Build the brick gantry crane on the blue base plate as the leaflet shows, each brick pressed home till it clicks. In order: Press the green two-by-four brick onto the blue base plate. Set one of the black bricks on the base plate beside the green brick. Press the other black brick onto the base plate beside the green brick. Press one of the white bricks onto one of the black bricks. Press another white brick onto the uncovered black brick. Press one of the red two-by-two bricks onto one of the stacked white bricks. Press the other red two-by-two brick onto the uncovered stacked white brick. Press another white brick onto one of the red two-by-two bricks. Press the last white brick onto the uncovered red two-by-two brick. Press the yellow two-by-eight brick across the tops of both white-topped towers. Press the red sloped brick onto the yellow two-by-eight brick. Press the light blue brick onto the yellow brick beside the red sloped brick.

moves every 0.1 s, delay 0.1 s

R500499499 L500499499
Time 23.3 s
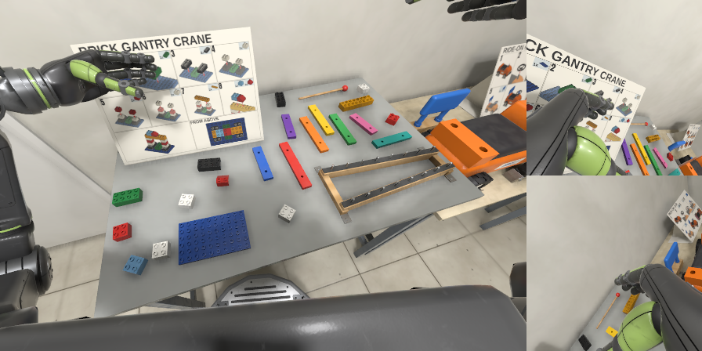C556 R561522339447548570581504559096t515488623i521606624m504606625r487607622l472604602e624546278 L445554342596525514516495401096t515512623i521394624m504394625r487393622l472396602e392601263 E496555

R500496499 L500497499
R500490499e500491500 L500490499e500491500
R500482499e500483499 L500482499e500482500
R500476499e499478501 L500475499e499477501
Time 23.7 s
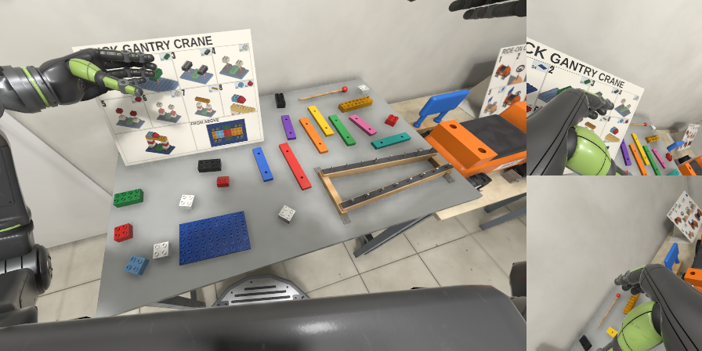C556 R562522339447548570581504559096t515488623i521606624m504606625r487607622l472604602e624547278 L445554342596525514516494401096t515512623i521394624m504394625r487393622l472396602e392601263 E496555

R500474499e498478503 L500474499e499477503
R499476499e499479501 L499477499e500479501
R500479499e500480500 L500479499e500480500
R500480498e500480500 L500479499e500480500
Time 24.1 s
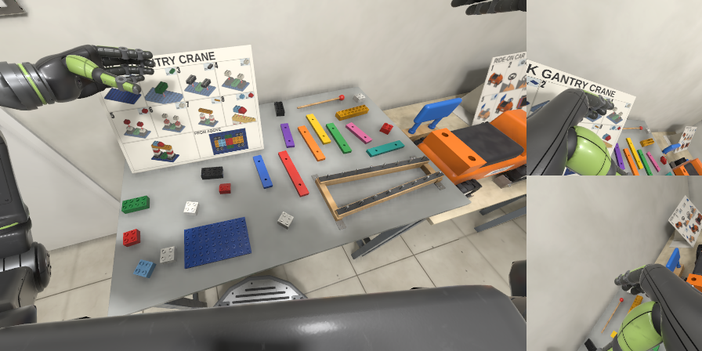C556 R561520339447549570581504559096t515488623i521606624m504606625r487607622l472604602e623546279 L445552342596525514516494401096t515512623i521394624m504394625r487393622l472396602e391601264 E496555

R500480498e501480499 L500480499e500480499
R500484499e502482496 L500485499e501483496
R500492499e503489496 L500492498e502491496
hold
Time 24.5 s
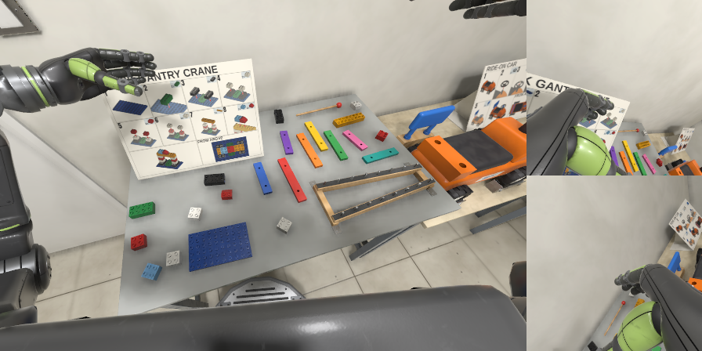C556 R561523339447549570581504559096t515488623i521606624m504606625r487607622l472604602e624546278 L445555342596525514516494401096t515512623i521394624m504394625r487393622l472396602e392601262 E496555

hold
hold
hold
hold
B500496500
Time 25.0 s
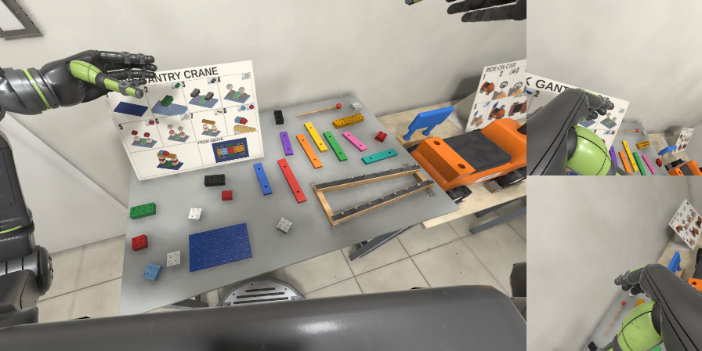C556 R561522339447548570581504559096t515488623i521606624m504606625r487607622l472604602e624546278 L445554342596525514516494401096t515512623i521394624m504394625r487393622l472396602e392601263 E496555

B501489499
B502480497
B502471496
B503463495
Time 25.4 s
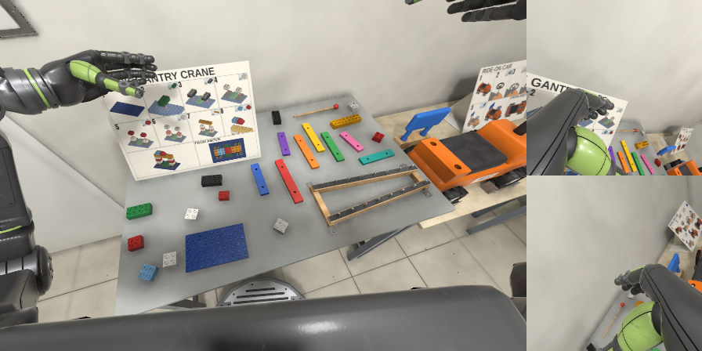C555 R562522339447549570581504559096t515488623i521606624m504606625r487607622l472604602e628546278 L445555342596525514516494401096t515512623i521394624m504394625r487393622l472396602e396601263 E496555

B503456495
B504450494
B504446493
B504442493
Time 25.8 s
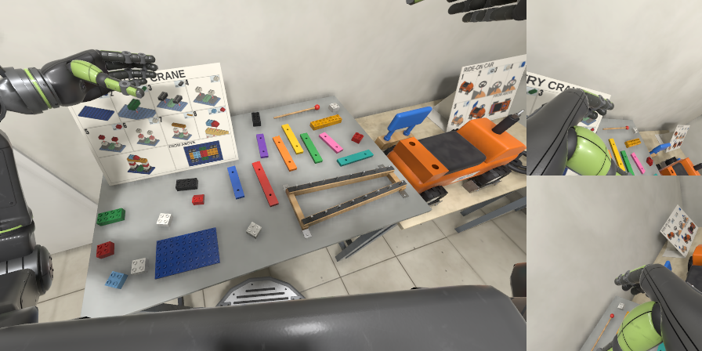C556 R562522339447549570581504559096t515488623i521606624m504606625r487607622l472604602e625546278 L445554342596525514516494401096t515512623i521394624m504394625r487393622l472396602e392601263 E496555

B504439493
B505437492
B505435491
B505436492
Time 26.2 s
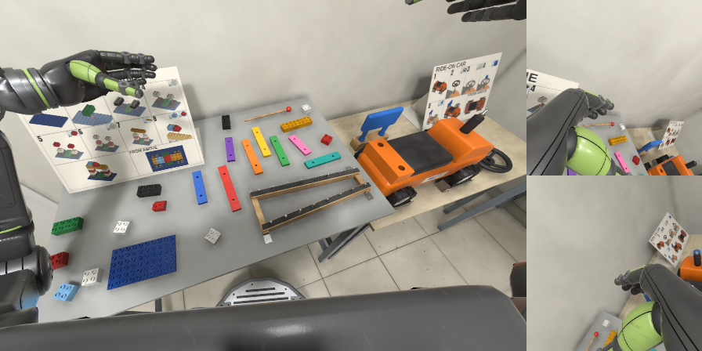C556 R561522339447548570581504559096t515488623i521606624m504606625r487607622l472604602e628546278 L445554342596525514516494401096t515512623i521394624m504394625r487393622l472396602e396601264 E496555

B504439493
B504443493
L497499498 B504446493
B504452494
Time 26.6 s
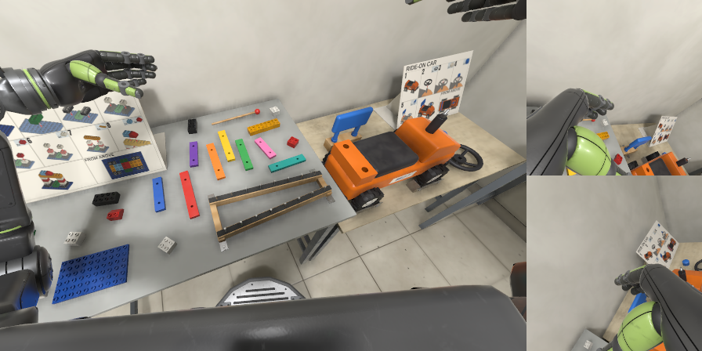C556 R561523339447548570581505559096t515488623i521606624m504606625r487607622l472604602e623546278 L445554342596525514516495401096t515512623i521394624m504394625r487393622l472396602e391601262 E496555

B503457495
B503465496
B502473497
B502481497
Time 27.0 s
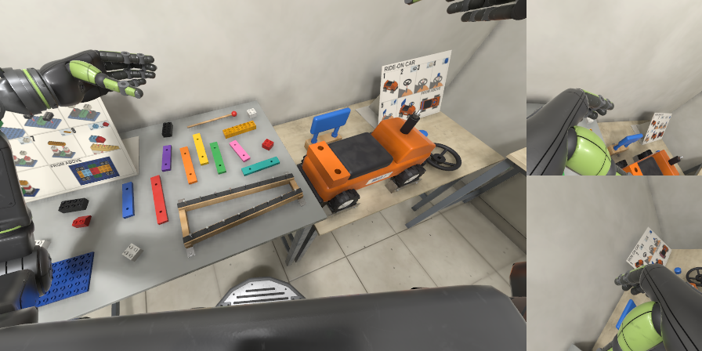C556 R561523339447548570581505559096t515488623i521606624m504606625r487607622l472604602e623546278 L444554342596525514516494401096t515512623i521394624m504394625r487393622l472396602e390601262 E496555

B501489498
hold
hold
hold
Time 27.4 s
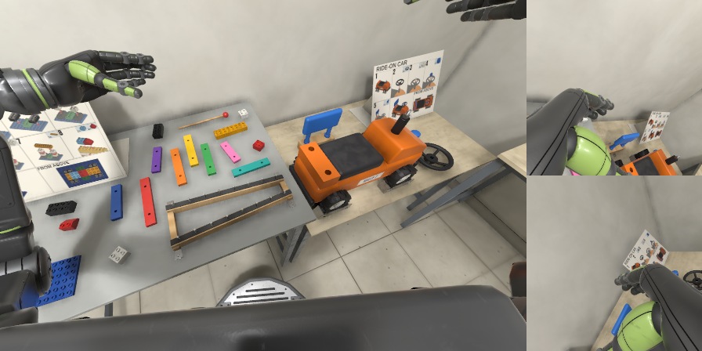C556 R561522339447548569581505559096t515488623i521606624m504606625r487607622l472604602e623545278 L444554342596525514516494401096t515512623i521394624m504394625r487393622l472396602e391601262 E496555

hold
hold
hold
hold
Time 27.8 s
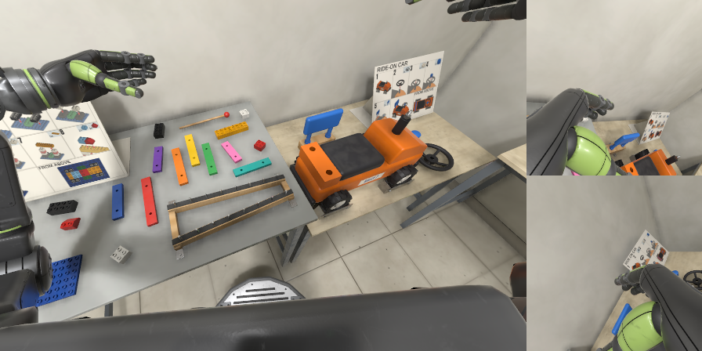C556 R561522339447548570581504559096t515488623i521606624m504606625r487607622l472604602e624546278 L445554342596525514516494401096t515512623i521394624m504394625r487393622l472396602e392601263 E496555

hold
hold
E507500
E529499
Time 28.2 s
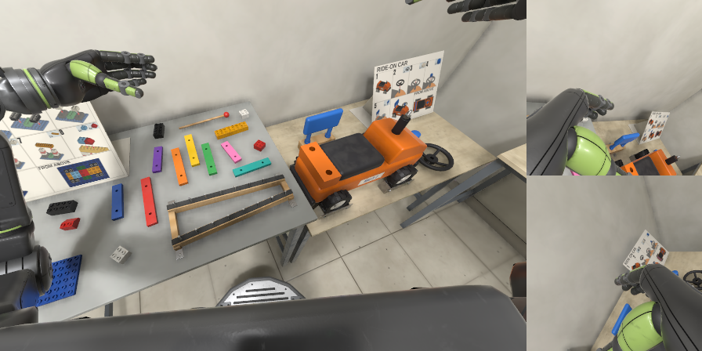C556 R562522338447548570581504558096t515488623i521606624m504606625r487607622l472604602e624546277 L445554342596525513515494401096t515512623i521394624m504394625r487393622l472396602e392601263 E496555

E560498
E585497
E592497
E577498
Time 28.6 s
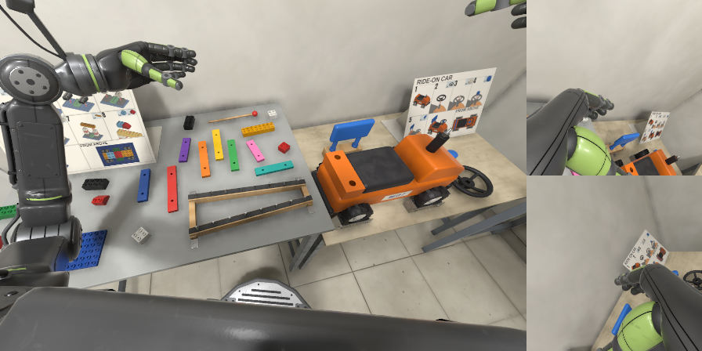C555 R587523319467548581593504536096t515488623i521606624m504606625r487607622l472604602e632546245 L475554352596525489490494401096t515512623i521394624m504394625r487393622l472396602e404601289 E510555

hold
hold
hold
hold
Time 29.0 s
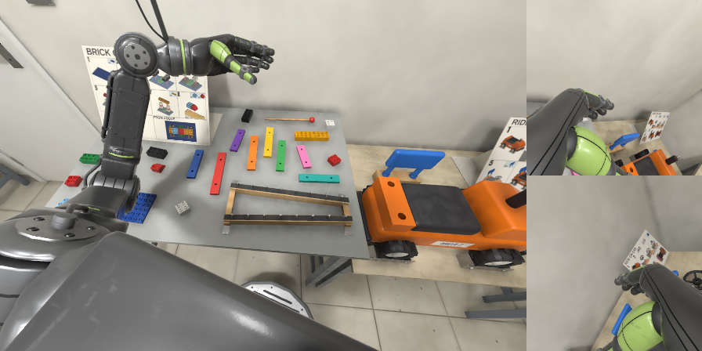C555 R604523299484548586599504516096t515488623i521606624m504606625r487607622l472604602e632546217 L501555355592525469469494405096t515512623i521394624m504394625r487393622l472396602e418601308 E523554

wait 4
Lr500504501
Li501500500m501500500r500524499l501512505
Li502500500m502500500r501557481l504543504
Li502500500r502559455l507562480
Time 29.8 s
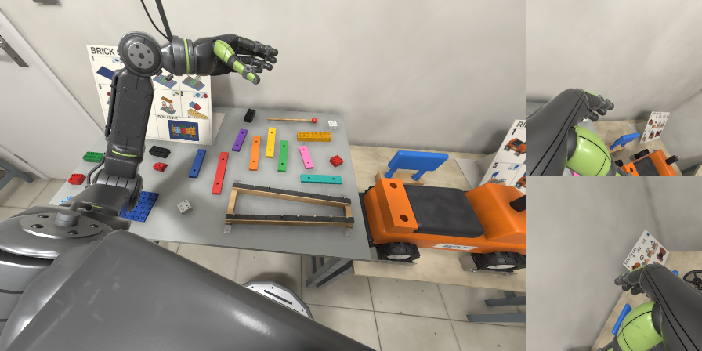C555 R604523299485548586599504515096t515488623i521606624m504606625r487607622l472604602e632546216 L502555355592525468469494405096t515512623i522395624m505394625r487411622l473404606e419601309 E523554

Lr503536450l505548456
Lr501510468l502520458
Lr501501489l500501477
Ll500499493
